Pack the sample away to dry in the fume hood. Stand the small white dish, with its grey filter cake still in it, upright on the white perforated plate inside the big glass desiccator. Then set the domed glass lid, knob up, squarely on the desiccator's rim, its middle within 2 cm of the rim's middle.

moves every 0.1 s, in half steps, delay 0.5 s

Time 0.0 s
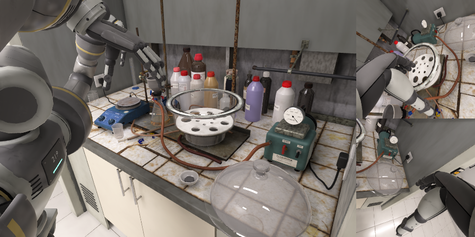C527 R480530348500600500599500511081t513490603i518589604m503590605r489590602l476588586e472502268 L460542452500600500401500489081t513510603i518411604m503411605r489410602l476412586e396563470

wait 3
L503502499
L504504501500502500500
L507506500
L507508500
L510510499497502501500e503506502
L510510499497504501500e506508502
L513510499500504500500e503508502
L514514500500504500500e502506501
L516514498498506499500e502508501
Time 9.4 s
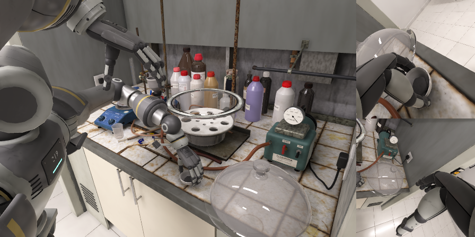C527 R480530348500600500599500511081t513490603i518589604m503590605r489590602l476588586e472502268 L502638404500600500436500577057t513495605i518426605m503424605r490429602l477427591e430573469

L502408508500488500500
L502406511500476500500
L504408512500470500500e486472503
L506412516500468500500
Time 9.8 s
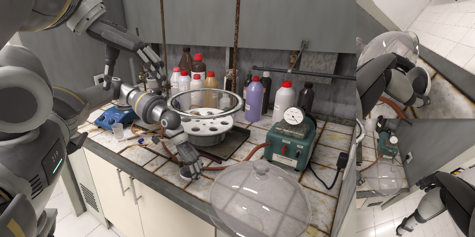C527 R480530348500600500599500511081t513490603i518589604m503590605r489590602l476588586e472502268 L502632404500600500436500577054t513493605i518427605m503426606r489430602l477430591e429571469

L507414519500466500500
L505418521500468500500
L505424521500472500500
L507436519500480500500
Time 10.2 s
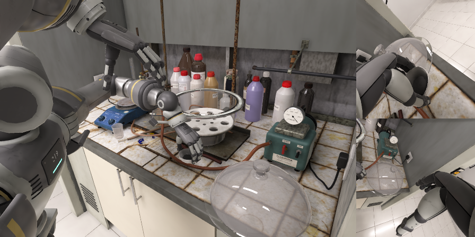C527 R480530348500600500599500511081t513490603i518589604m503590605r489590602l476588586e472502268 L503613406500600500429500570054t513494605i518427605m503426606r489430602l477430591e425567470

L506452513500486500500
L503468509500492500500
L501480506
hold
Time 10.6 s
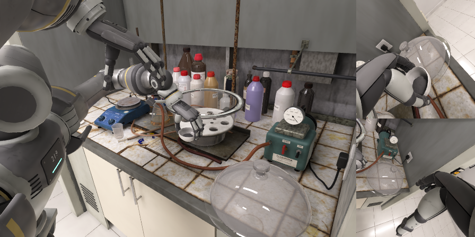C527 R480530348500600500599500511081t513490603i518589604m503590605r489590602l476588586e472502268 L504594410500600500414500550054t513494605i518427605m503426606r489430602l477430591e424562470

hold
hold
L506500513500496500500
L510498531500492500500t501489499i499507500m500505499r500502500l500501500
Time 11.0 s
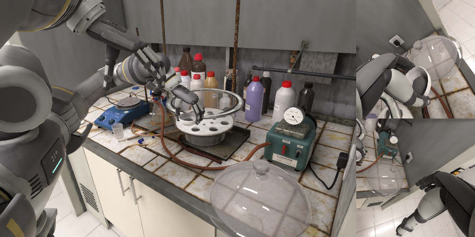C527 R480530348500600500599500511081t513490603i518589604m503590605r489590602l476588586e472502268 L505583413500600499408500540054t513494605i518427605m503426606r489430602l477430591e424560470

L516496554500486500500
L520494574500480500500
L524492586500472500500
L527492593500466500500
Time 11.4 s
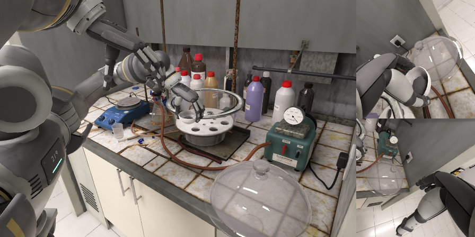C527 R480530348500600500599500511081t513490603i518589604m503590605r489590602l476588586e472502268 L505582414500600500408500539054t513494605i518427605m503426606r489430602l477430591e425559470

L526494590500464500500
L526494587503464499500
L526494587503464499500
L526496587500464500500
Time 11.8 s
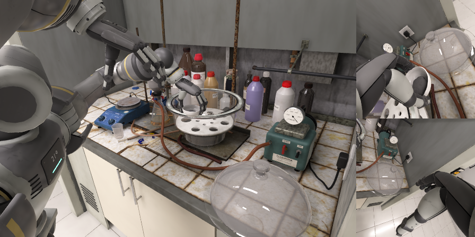C527 R480530348500600500599500511081t513490603i518589604m503590605r489590602l476588586e472502268 L509581427500600499404500527054t513494604i517427605m503427605r489431602l477431591e422560471

L527508593500464500500e510494499
L527520593501468498500
L525542584501476498500t499489500i500507500
L520564571500482500500
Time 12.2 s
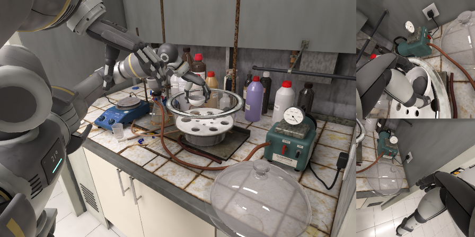C527 R480530348500600500599500511081t513490603i518589604m503590605r489590602l476588586e472502268 L515579447500600500400500500054t513494604i517427605m503427605r489431602l477431591e421561471

L514580551
L510588531
L504582515
L501568506
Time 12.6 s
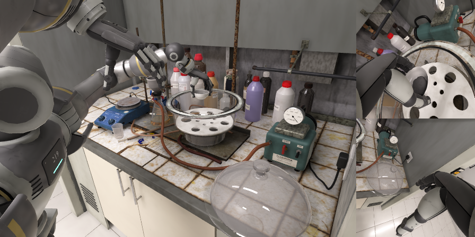C527 R480530348500600500599500511081t513490603i518589604m503590605r489590602l476588586e472502268 L521582467500600499403500475054t513494604i517427605m503427605r489431602l477431591e422560471

L500548500
L498534499
L498524499
L500518500
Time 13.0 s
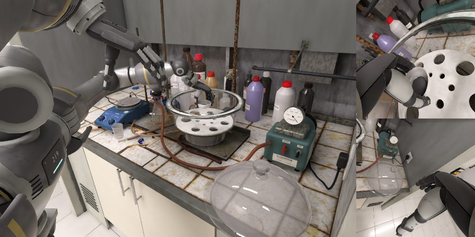C527 R480530348500600500599500511081t513490603i518589604m503590605r489590602l476588586e472502268 L524600477500600499405500469054t513494605i517428605m503427605r489431602l477431591e423563471

L500510500
hold
hold
hold
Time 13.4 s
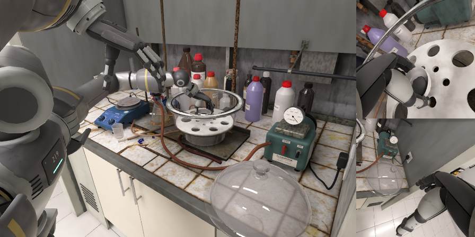C527 R480530348500600500599500511081t513490603i518589604m503590605r489590602l476588586e472502268 L524611478500600499405500469054t513494605i517428605m503427605r489431602l477431591e423565471

Lt500494500i500503500m500502500r500501500
Lt500499500i500501500m500501500r500501500
Lt500501500i500499500m500499500r500499500l500499500
hold
Lt500501500i500499500m500499500r500498500l500498500
Li500498500m500498500r500498500l500498500
Lt500505500i500495500m500495500r500494500l500495500
Lt500508500i500492500m500492500r500488500l500491498
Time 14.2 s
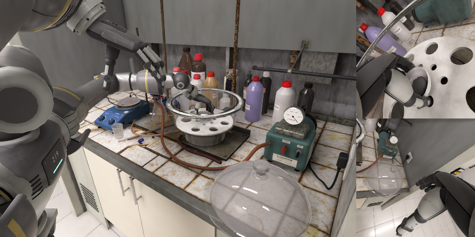C527 R480530348500600500599500511081t513490603i518589604m503590605r489590602l476588586e472502268 L524612478500600499405500469056t513495604i517427605m503427605r489431602l477431591e423566471

Lt500509500i500492500m500492500r500488500l500489496
Lr500492500
Lt500502500i500498500
hold
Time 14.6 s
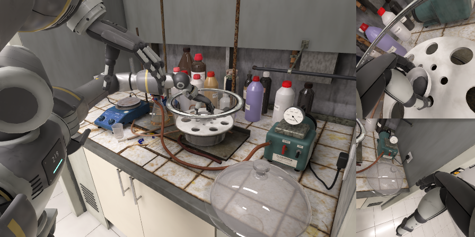C527 R480530348500600500599500511081t513490603i518589604m503590605r489590602l476588586e472502268 L524612478500600499405500469059t513497604i517425605m503424605r489429602l477428591e423566471

L500494500
L500484500
L500468500
L500448500
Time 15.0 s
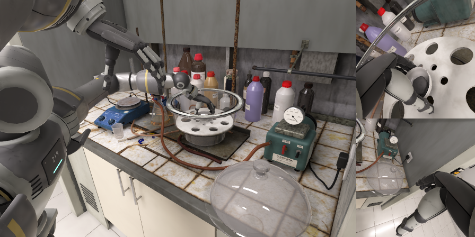C527 R480530348500600500599500511081t513490603i518589604m503590605r489590602l476588586e472502268 L524612478500600499405500469078t513506604i518416605m503416605r489416603l477416588e423566471

L501428498
L502410494e508478498
L506404480502502501500
L515408460502506501500
L523428436500510500500
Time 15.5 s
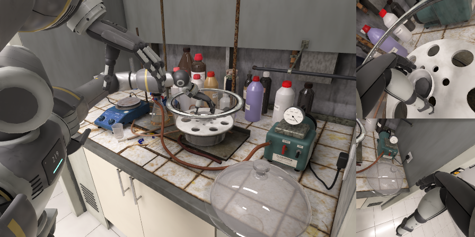C527 R480530348500600500599500511081t513490603i518589604m503590605r489590602l476588586e472502268 L524609478500600499405500469078t512506604i518416605m503416605r489416603l477416587e422565471

L530454416500512500500
L533478404500514500500
L534492400500516500500e545486487
L535500398500518500500
